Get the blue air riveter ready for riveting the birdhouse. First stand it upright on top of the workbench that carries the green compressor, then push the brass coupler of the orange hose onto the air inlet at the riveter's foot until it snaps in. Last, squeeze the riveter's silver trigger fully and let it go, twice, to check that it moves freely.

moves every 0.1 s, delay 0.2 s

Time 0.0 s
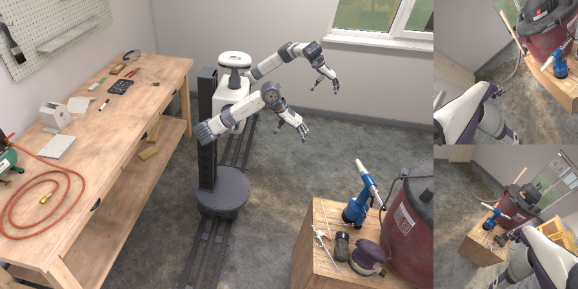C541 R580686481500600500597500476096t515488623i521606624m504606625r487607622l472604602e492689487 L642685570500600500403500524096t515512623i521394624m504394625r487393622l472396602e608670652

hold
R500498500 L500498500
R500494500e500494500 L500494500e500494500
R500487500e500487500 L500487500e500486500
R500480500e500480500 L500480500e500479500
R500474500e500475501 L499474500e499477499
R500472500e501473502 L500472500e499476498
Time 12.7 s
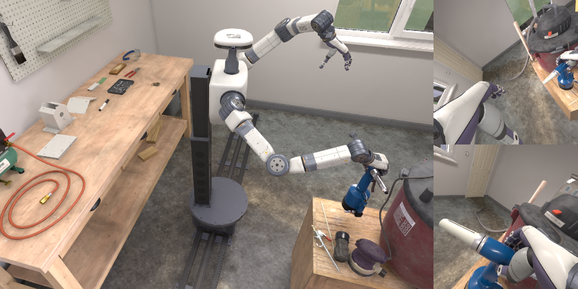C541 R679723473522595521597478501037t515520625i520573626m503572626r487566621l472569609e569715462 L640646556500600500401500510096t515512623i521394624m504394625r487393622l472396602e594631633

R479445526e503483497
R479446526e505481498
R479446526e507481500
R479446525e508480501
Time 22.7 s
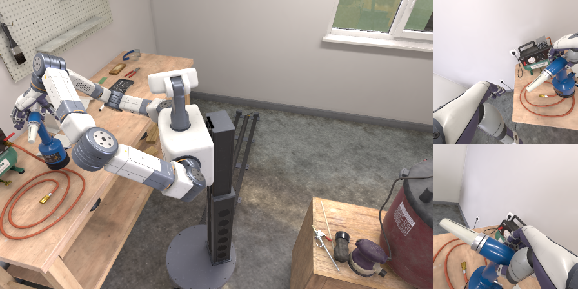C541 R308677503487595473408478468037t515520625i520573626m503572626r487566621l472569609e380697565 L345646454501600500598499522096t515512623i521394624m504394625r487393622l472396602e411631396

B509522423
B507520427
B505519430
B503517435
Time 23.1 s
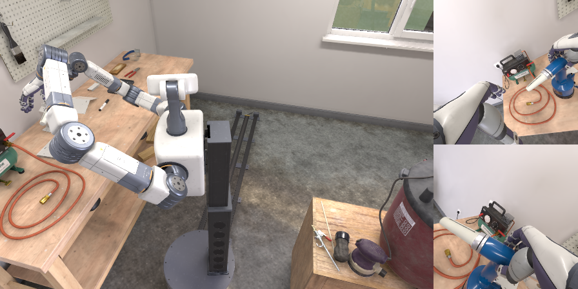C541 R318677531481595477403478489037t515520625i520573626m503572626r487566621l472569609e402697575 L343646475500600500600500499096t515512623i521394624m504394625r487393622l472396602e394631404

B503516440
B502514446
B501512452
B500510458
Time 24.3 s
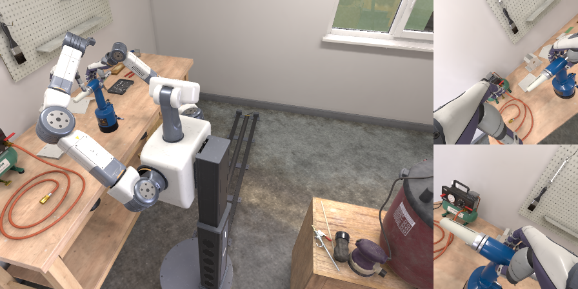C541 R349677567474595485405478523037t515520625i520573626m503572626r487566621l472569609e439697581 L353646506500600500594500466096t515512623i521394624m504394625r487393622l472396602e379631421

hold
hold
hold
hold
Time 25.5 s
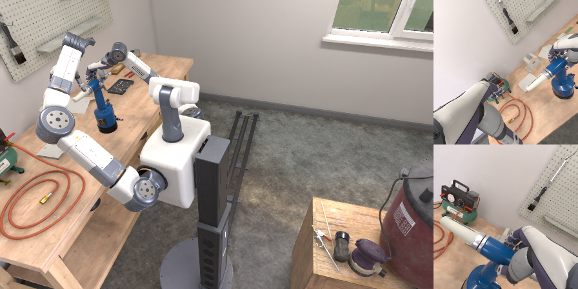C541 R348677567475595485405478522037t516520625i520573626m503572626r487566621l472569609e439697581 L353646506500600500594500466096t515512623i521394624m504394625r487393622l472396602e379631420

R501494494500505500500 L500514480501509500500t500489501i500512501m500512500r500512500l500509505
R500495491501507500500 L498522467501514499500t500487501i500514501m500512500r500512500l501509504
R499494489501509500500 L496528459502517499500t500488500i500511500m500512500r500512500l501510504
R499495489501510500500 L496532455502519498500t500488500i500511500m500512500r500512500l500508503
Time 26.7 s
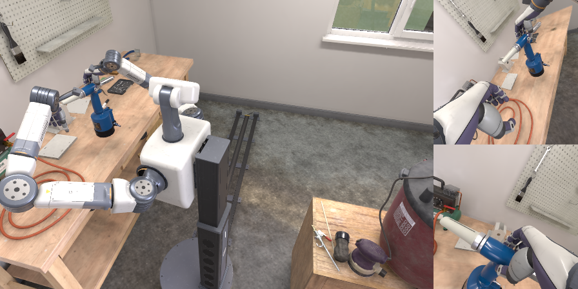C541 R345680560471596495419478554037t516520625i520573626m503572626r487566621l472569609e433696577 L348678468506600503553500415049t515482624i521419626m504417625r488417622l472414609e363663369

R499496489500511500500 L495531459501521498500
R499495489501512500500 L495530459501521498500
R498496489501512500500 L494531459500521498500
R498496489501511500500 L494530460500521498500
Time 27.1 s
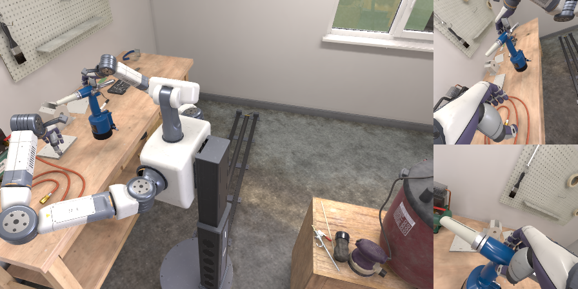C541 R344681556470596499426478564037t516520625i520573626m503572626r487566621l472569609e428696575 L346689454509600503530500405056t515489624i521417626m504418625r488417622l472414609e367676355

R499496490500511499500 L494529461500521498500
R499496490500511499500 L494528462500521498500
R499496489500511500500 L493528461500521499500e509511488
R499497488500511500500 L493528461500521499500
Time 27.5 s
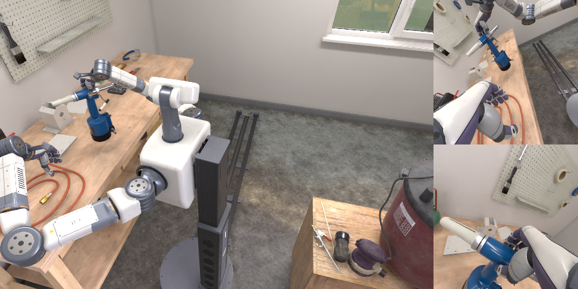C541 R342682553471596504439478576037t516520625i520573626m503572626r487566621l472569609e423694571 L343702437513599500499500400056t515489624i521417626m504418625r488417622l472414609e371684347

R499496489500511500500e490489492 L492527462500521498500
R498496489501511500500e492483494 L492527463499521498500e502510499
R498495490501511500500e497474497 L492526464499521498500e500507500
R498495489500511500500e500467499 L492524465499521499500
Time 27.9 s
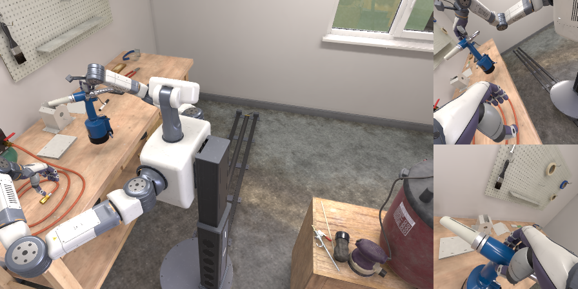C541 R340684549472596508449478583037t516520625i520573626m503572626r487566621l472569609e418691567 L340712424515599497474500403056t515489624i521417626m504418625r488417622l472414609e374689344

R500496489500512500500e500464497 L493525465499521499500
R499496489500512500500e498466494 L492523466499521499500
R498497488500511500500e497466491 L492524465498521498500
R497498488500511500500e496468489 L491523467498521499500
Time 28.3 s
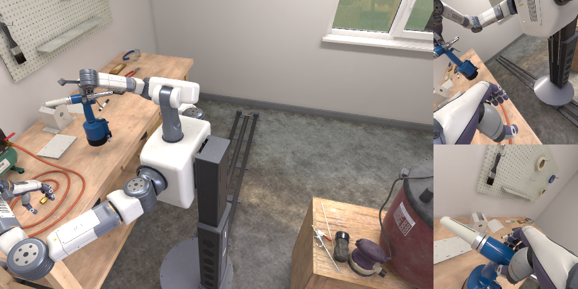C541 R338685546474596513465478591037t516520625i520573626m503572626r487566621l472569609e418679566 L335724408515598490445500417056t515489624i521417626m504418625r488417622l472414609e373691345

R498500489500511500500e495472487 L491523468498521499500
R498501489500512500500e494474485 L491520469498521499500
R498503488500512500500e493475483 L491520469498521499500e492494507
R497505486500512500500e491478480 L491519471498521499500e493482508
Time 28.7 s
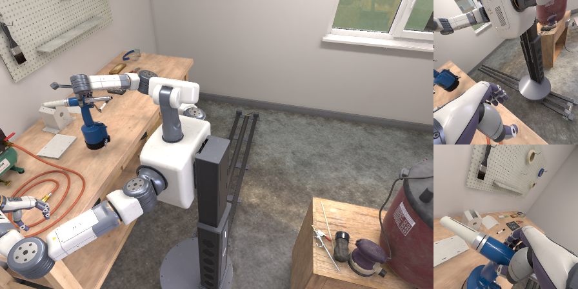C541 R337688543476596517477478595037t516520625i520573626m503572626r487566621l472569609e415669561 L332732397514598485426500433056t515489624i521417626m504418625r488417622l472414609e371693348

R497507486500512500500e489482478 L491518471498521500500e493477508
R497509486500513500500e488485476 L492517472498521500500e493480509
R497510486501513500500e487487474 L492516473498522500500e493485509
R497511486501513500500e487490475 L491515474498521500500e495489511
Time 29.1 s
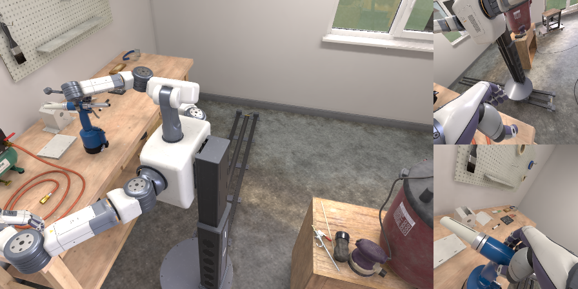C541 R335693538479596520493478597037t516520625i520573626m503572626r487566621l472569609e411662553 L327740386510597479410500456056t515489624i521417626m504418625r488417622l472414609e368686351

R497511487500512500500e488493476 L491515475498521500500e494494509
R497509488500510500500e489496478 L492514477498520500500e496498507
R498507489500509500500e491498480 L494512480498518500500e497501505
R499504491500507500500e493498484 L495508484499514500500
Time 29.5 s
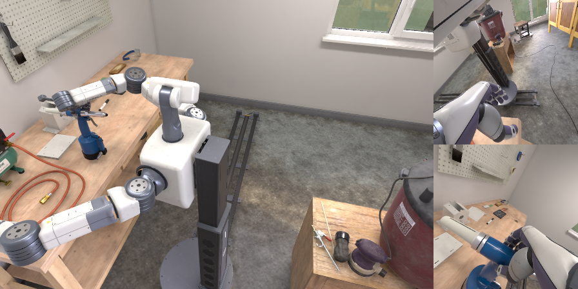C541 R332700534483596524510477597037t516520625i520573626m503572626r487566621l472569609e406661544 L323746376504597474401500483056t515489624i521417626m504418625r488417622l472414609e366684354

R501502493500506500500e494498487 L497506487499510500500
R501498495e497498492 L500503493499506500500
R502496497e499498496
Re501497499
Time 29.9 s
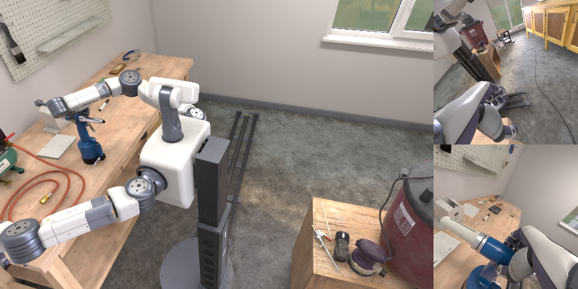C541 R331705531485596526518477596037t516520625i520573626m503572626r487566621l472569609e403661538 L320750370500596472400501501056t515489624i521417626m504418625r488417622l472414609e366684355

L502498499
hold
hold
hold
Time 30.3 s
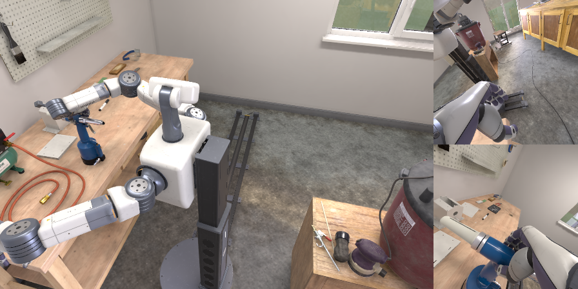C541 R331705531485596526519477596037t516520625i520573626m503572626r487566621l472569609e403661538 L321750370500596472400501502056t515489624i521417626m504418625r488417622l472414609e366684355

R503493499 L503499498
R503493500
hold
hold
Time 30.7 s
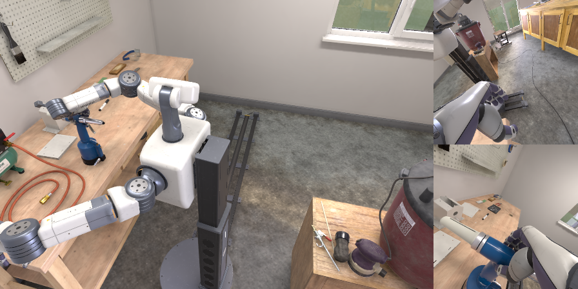C541 R331705531485596526519477596037t516520625i520573626m503572626r487566621l472569609e403661539 L321750369500596472400501502056t515489624i521417626m504418625r488417622l472414609e366684355

hold
hold
hold
R502495498e500497498
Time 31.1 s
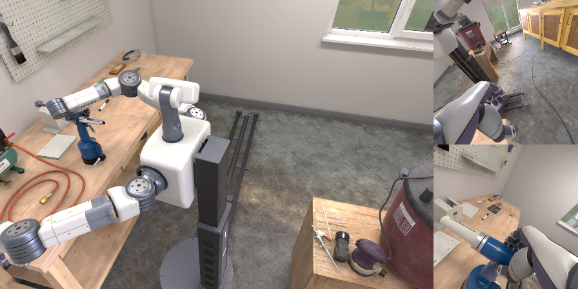C541 R331705531485596526519477596037t516520625i520573626m503572626r487566621l472569609e404661539 L321750370500596472400500502056t515489624i521417626m504418625r488417622l472414609e366684355

R502498498500501499500e499496495
R501500498500501498500e499495493
R501500498e499494493
Re499496496
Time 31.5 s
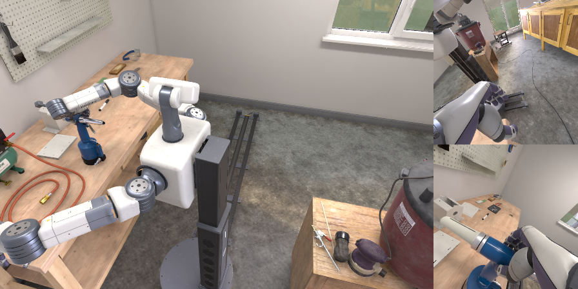C541 R331706531486596526519477595037t516520625i520573626m503572626r487566621l472569609e403660537 L321749370500596472400500502056t515489624i521417626m504418625r488417622l472414609e366684355

hold
hold
hold
L501499499
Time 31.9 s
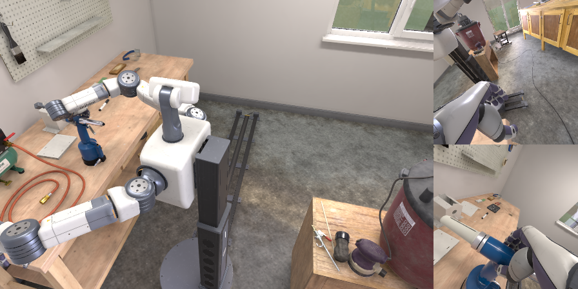C541 R331707531487596526519477595037t516521625i520573626m503572626r487566621l472569609e403660537 L321749369500596472400500502056t515489624i521417626m504418625r488417622l472414609e366684355

hold
R502500499t501525493i500486497m501494498r500498500
Rt500506499i500497499m500498499r500499500e501495497
R502499498t500498500i500501500m500501500r500502500l500502500
R502498498t500496500i500503500m500503500r500504500l500504500
Rt499493500i500506500m500506500r500509500l500509500
